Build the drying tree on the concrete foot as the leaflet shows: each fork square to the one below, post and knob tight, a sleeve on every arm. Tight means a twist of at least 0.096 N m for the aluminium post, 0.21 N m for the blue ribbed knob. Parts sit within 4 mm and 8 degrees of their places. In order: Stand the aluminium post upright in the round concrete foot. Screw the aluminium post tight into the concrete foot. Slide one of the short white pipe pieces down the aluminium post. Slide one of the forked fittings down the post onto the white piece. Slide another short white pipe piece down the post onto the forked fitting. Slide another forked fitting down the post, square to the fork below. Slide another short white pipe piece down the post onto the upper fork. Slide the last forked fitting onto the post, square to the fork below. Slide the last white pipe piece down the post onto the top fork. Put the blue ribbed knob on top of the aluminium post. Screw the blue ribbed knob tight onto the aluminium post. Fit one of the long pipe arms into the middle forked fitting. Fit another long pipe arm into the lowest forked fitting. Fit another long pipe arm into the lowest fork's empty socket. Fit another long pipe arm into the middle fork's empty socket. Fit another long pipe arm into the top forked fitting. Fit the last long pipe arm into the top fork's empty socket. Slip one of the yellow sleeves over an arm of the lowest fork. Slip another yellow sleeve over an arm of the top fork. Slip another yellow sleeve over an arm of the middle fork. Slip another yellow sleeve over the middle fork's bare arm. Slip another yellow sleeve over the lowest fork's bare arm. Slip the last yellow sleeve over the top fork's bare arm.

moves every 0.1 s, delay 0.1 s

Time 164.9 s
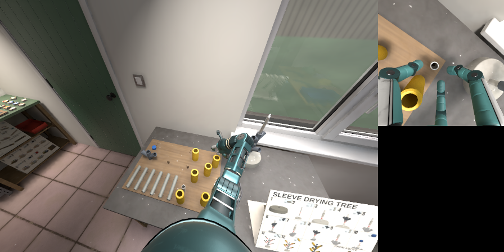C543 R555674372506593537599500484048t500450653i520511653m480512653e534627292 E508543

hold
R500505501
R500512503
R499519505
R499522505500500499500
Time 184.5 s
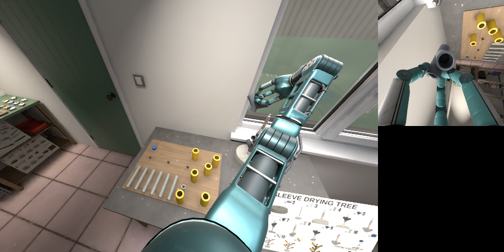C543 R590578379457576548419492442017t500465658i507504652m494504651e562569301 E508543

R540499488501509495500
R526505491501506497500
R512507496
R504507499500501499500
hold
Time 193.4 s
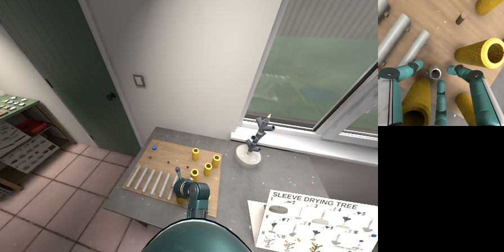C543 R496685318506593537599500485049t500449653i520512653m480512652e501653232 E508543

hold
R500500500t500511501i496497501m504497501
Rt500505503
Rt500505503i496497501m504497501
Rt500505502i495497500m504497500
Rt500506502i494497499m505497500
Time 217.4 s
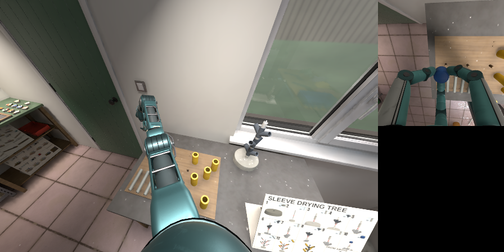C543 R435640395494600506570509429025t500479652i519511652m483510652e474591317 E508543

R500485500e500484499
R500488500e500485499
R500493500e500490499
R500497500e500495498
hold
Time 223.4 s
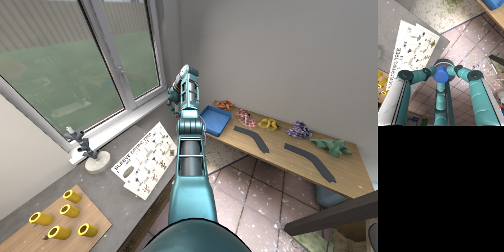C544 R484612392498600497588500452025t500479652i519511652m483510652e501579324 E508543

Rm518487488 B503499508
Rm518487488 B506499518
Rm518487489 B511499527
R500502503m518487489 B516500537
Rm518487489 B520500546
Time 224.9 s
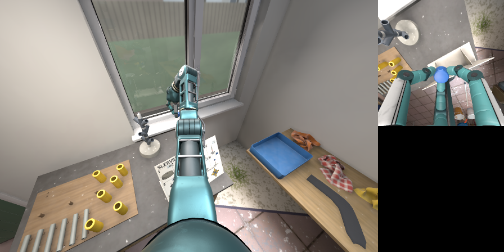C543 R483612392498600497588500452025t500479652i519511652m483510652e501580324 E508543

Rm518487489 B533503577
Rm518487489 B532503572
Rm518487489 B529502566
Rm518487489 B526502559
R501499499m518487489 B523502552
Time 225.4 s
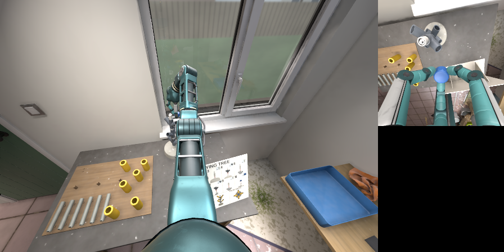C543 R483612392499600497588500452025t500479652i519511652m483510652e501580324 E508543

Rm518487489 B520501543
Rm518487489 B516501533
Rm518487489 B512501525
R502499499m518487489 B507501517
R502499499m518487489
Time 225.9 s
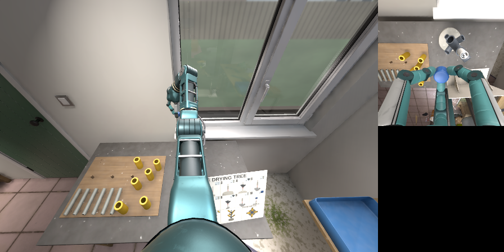C543 R484612392499600497588500452025t500479652i519511652m483510652e501579324 E508543

Rm518487489
Rm518487490
Rm518487490
Rm518487489
Rm518487489
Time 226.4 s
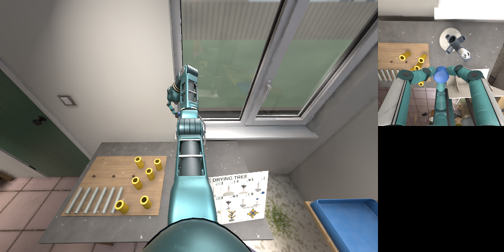C543 R484612393498600497588500452025t500479652i519511652m483510652e501580325 E508543

Rm518487489
Rm518487489
Rm518487489
Rm518487489
Rm518487489 B500500500
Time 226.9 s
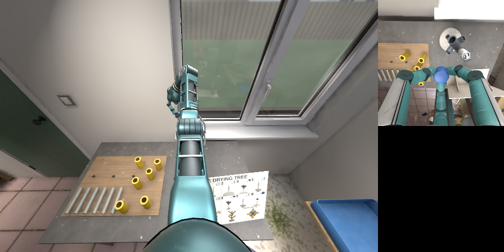C543 R484612393498600497588500452025t500479652i519511652m483510652e501580325 E508543

Rm518487489
Rm518487489
Rm518486489
Rm518486489
Rm518486489
R506500502501500501500m518486489
R514499506502500501500m518486489
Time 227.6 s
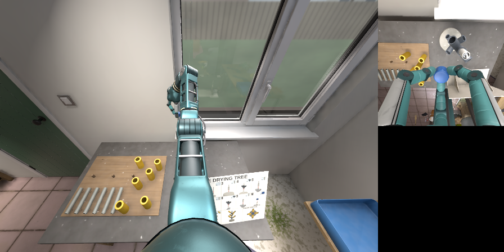C543 R484612393498600497588500452025t500479652i519511652m483510652e502580325 E508543

R525500510503500502500m517486489
R534502513504501504500m517486489
R532507512504501504500m517486489
R524511509503501502500m517486489
R512511505502501501500m517486489
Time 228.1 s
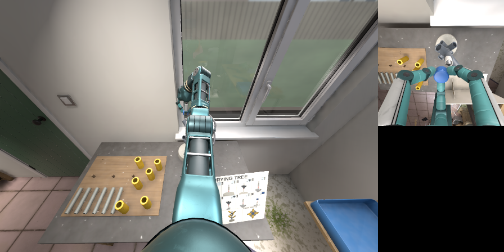C543 R498614398493600503587508452025t500479652i519511652m483510652e511576325 E508543

R503508502m517486489
R499505501m517486489
Ri481488489m517486489
Rm517486489
Rm517486490
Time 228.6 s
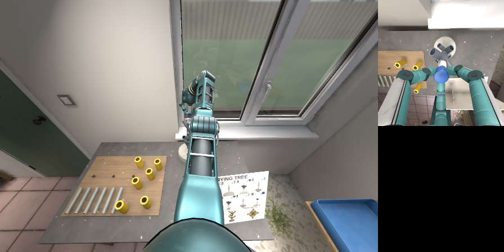C543 R500617400493600505587509451025t500479652i519511652m483510652e512577325 E508543

Rm517486490
Rm517486489
Rm517486489
R500501499m517486489
R500503499m517486489
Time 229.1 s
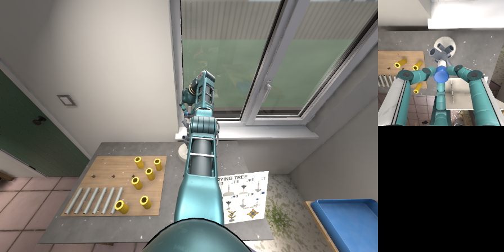C543 R500617400493600505587509451025t500479652i519511652m483510652e512578325 E508543

R500504499501501501500m517486490
R500505499m517486490
R501505500500500500500m517486490
R500504500m517486489
R500503500m517486489
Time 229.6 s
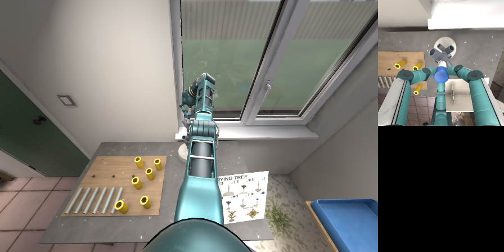C543 R500619399492600505586510451025t500479652i519511652m483510652e512581324 E508543

R500503500m517486489
R500502500m517486490
R500502500m517486490
Rm517486490
R500503499m517486490
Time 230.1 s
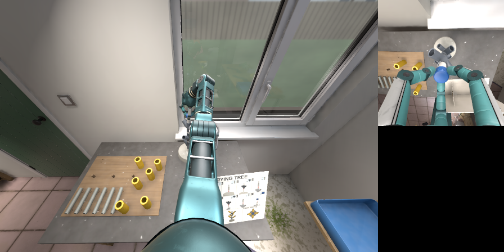C543 R500620399492600506586510451025t500479652i519511652m483510652e512581324 E508543

R500504500m517486490
R500500501i481488489m517486490
R500500500m517486490
Rm517486490
Rm517486490
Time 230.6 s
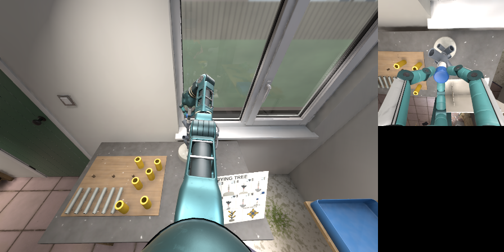C543 R500620399492600505586509451025t500479652i519511652m483510652e512581324 E508543

Rm517486490
Rm517486490
Rm517486490
R500501500500505500500m517486490
R500500499500512500500m517486490
R499500499500517500500m517486490
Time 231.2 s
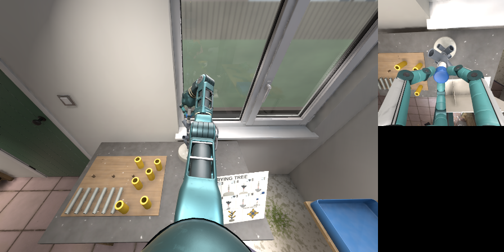C543 R500620399493600506582509443025t500479652i519511652m483510652e512585323 E508543

R499500500500518500500m517486490
R500500500500518500500m517486490
R500500500500519500500m517486490
R499500500500519500500i481488490m517486490
R499500500500518500500i481488490m517486490
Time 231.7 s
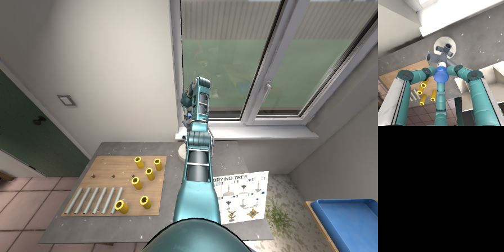C543 R500620399495600508557509418025t500479652i519511652m483510652e508594321 E508543

R499500500501518500500i481488489m517486489
R500500500501518500500i481488489m517486489
R500500500500513500500i481488489m517486489
Rm517486490
R500500500500501500500i481488490m516486490
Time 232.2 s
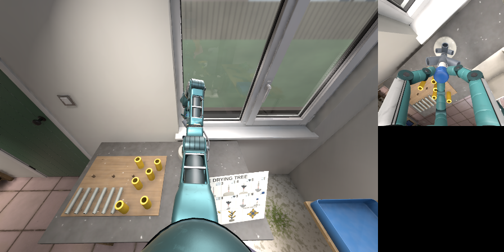C543 R500620400497600509535510407025t500479652i519511652m483510652e506597320 E508543

Ri481488490m516486490
Ri482489490m516487490
Rt500507497i491494496m508493496
Rt500499500i500500501m500500501
Ri501500500m499500500
Rt500499500i501501500m499501500
Rt500499499i501501499m498501499
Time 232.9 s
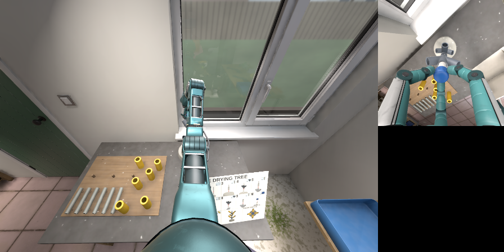C543 R500620400497600509535510407029t500477652i521512652m481511653e505597320 E508543

Rt500497499i502501499m497502499
Rt500490500i508505500m490506500
Rt500486501i512507500m486508500
Rt500483501i515509501m484509501
Rt500483500i516509500m484509500
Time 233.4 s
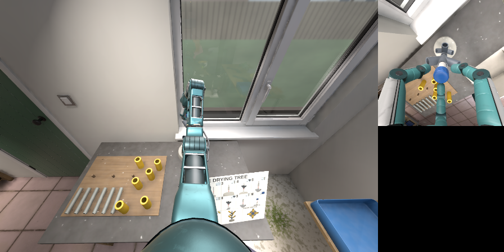C543 R500620399497600509535510407059t500462652i532519652m468519653e505597320 E508543

Rt500482500i516509500m484509500
Rt500482500i516509500m484509500
Rt500485500i516509500m484509500
Rt500483500i516509500m484509500
Rt500482500i514508500m485509499
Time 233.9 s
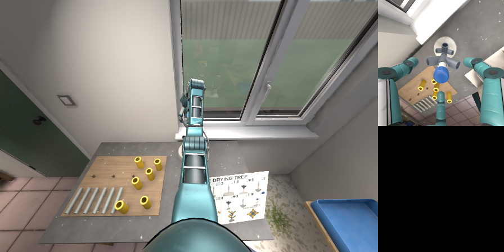C543 R500620399497600509535510407115t500434653i557533653m443533653e505597320 E508543

Rt500483500i512507500m485509499
Rt500485498i514508497m486508497
Rt500485494i517510493m485509494
Rt500484491i518510489m485509490
Rt500485489i518510488m483510489
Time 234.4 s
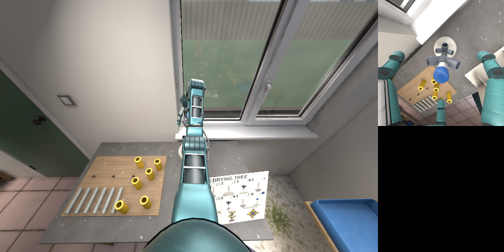C543 R500620399497600509535510407148t500407647i581547647m420546647e505597320 E508543

Rt500485488i514508490m485508490
R500499500t500490492
R500497500500500499500
R501495500502500496500
R503494500505500489500
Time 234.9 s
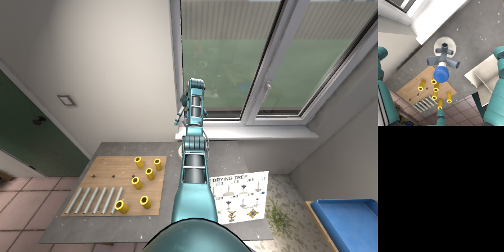C543 R500619400500599511535510407148t500392635i594554638m406555638e505597320 E508543

R506496499509500481500
R509499497513500473500
R511502493516500467500
R513501489517499464500
R514500485517499462500
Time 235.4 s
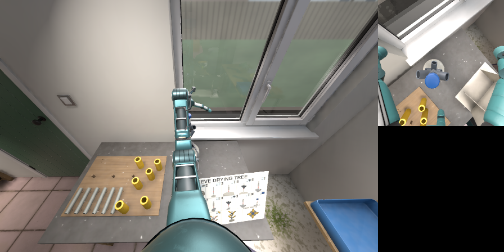C543 R507618398547581534542514410148t500392635i594554638m405555637e494615311 E508543

R515498481516500461500
R515497478515500461500
R515497477515498461500
R512498477513498464500
R508501480509498471500
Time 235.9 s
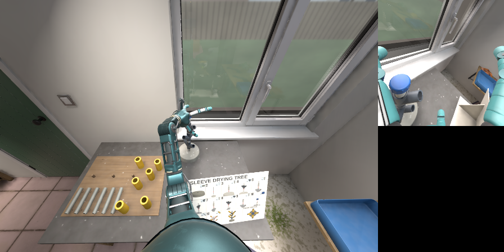C543 R516615386584520551551506414148t500392635i594554638m405555637e490639287 E508543

R504503486506498480500
R502505493503499489500
R501505498501500496500
R501503500500500499500
hold
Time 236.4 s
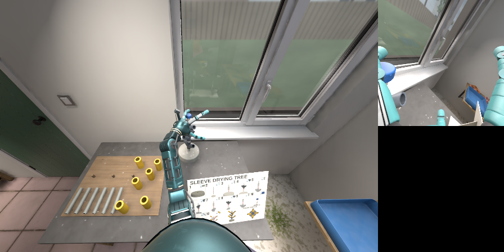C543 R517616382585500553553500415148t500392635i594554638m405555637e492644279 E508543

R500500500500500500500
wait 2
R499508499
R498515500
R503511507
R508506515
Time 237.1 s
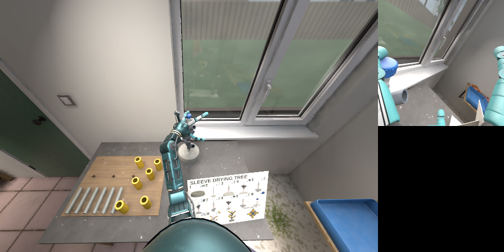C543 R517618384584500554554502416148t500392636i594554638m405555637e493644279 E508543

R509504521
R508503524
R507503525t500502501
R507502524
R507502523
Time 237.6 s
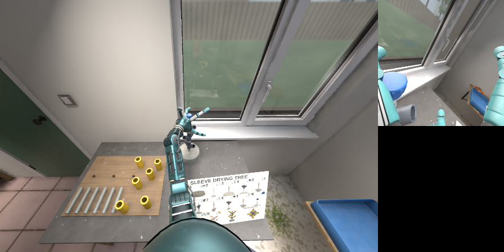C543 R520619395584500554554501416148t500391634i594554638m405555637e493639287 E508543

R507501521t500502502
R506496511
R504491498
R501492481
R496496468
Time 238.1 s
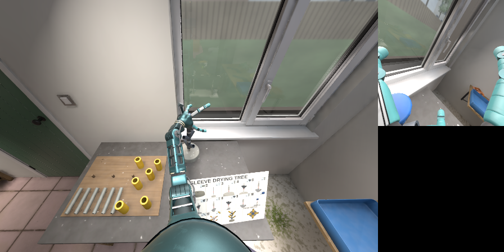C543 R520616396584501554554500416148t500393636i594554638m405555637e493638288 E508543

R491498462t500499499
R489500464
R492508478
R497514494
R504511508
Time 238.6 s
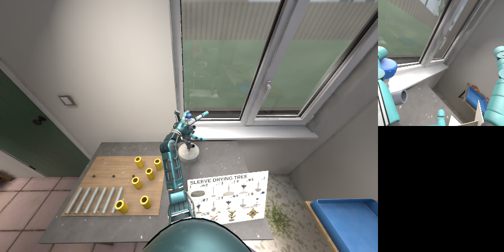C543 R517618382584500554554501416148t500392635i594554638m405555637e493644278 E508543

R509506517
R509505522
R508503524
R507503524t500502502
R507502523
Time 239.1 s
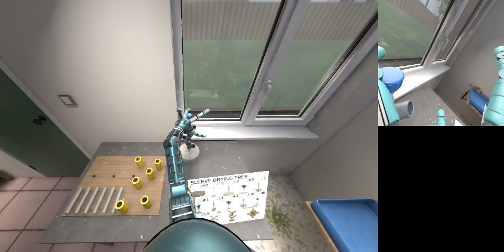C543 R519619392584500554554501416148t500390634i594554638m405555637e493640285 E508543

R508502524
R508501522t500503502
R506496512
R504491498
R501492482
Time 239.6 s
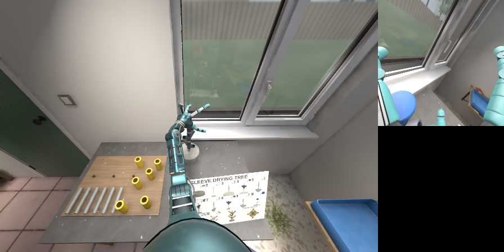C543 R521617398584501554554500416148t500393636i594554638m405555637e493636290 E508543

R497496468t500499500
R491498462
R488500465t500499499
R491508478
R497514493
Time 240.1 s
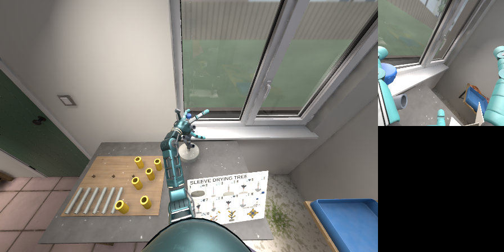C543 R517617383584500554554500416148t500392635i594554638m405555637e493644279 E508543

R504511508
R509506517
R510505522
R508503524
R507503524t500502502
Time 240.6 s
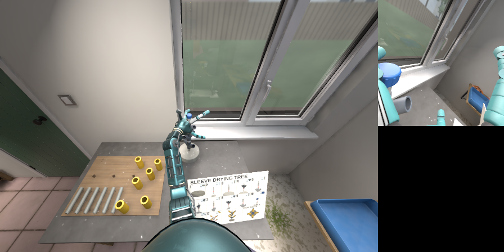C543 R519619390584500554554502416148t500390634i594554638m405555637e494641283 E508543

R507502524
R507502524
R508501522t500502502
R506496512t500502502
R504491498
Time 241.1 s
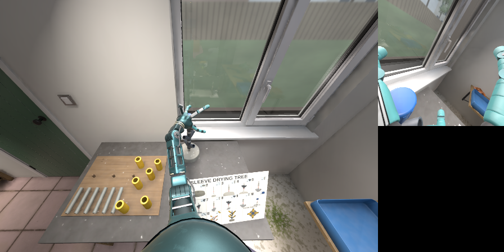C543 R520618400584500554554501416148t500392636i594554638m405555637e493636291 E508543

R501492481
R497496468t500499500
R492498462t500499499
R489499465
R492500479
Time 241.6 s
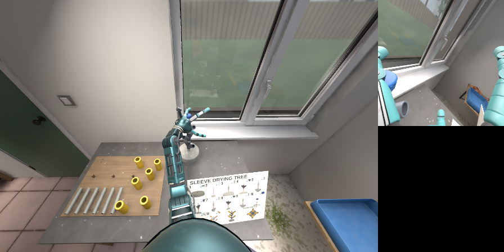C543 R518616384584500554554500416148t500392636i594554638m405555637e493643280 E508543

hold
hold
hold
R499508499
R499514499
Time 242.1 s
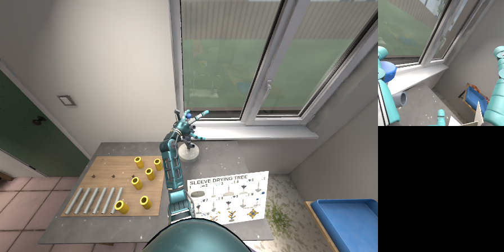C543 R517617382585500553553500415148t500392636i594554638m405555637e492644278 E508543

R503510506
R508506515
R509505522499501499500
R508504523
R507503516
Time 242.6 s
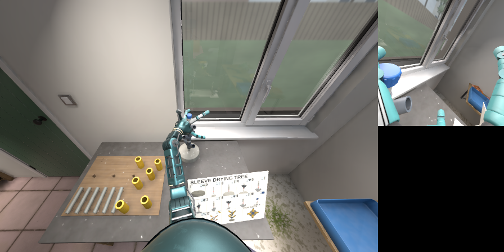C543 R519619390584499554554502416148t500390634i594554638m405555637e493641283 E508543

hold
Rt500502502
hold
R505503503t500503502
R506502510
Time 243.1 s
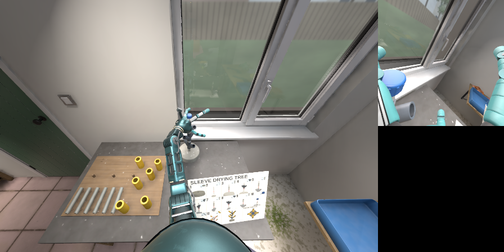C543 R519619391584500554554502416148t500390634i594554638m405555637e493641284 E508543

R508502518
R509502524
R508501523t500502502
R506496512t500502502
R504491498
